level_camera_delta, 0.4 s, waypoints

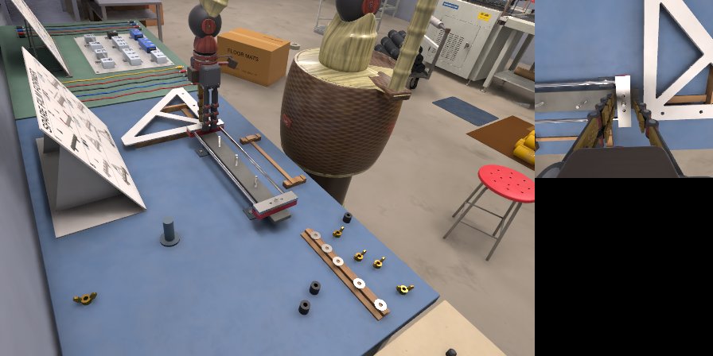R -129 521 903, 0 100 0, -55 0 83, 39. Base. Camera 605, 7 63 78, 99 -11 0

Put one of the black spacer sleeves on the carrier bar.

R553469461500500500496 B500500500
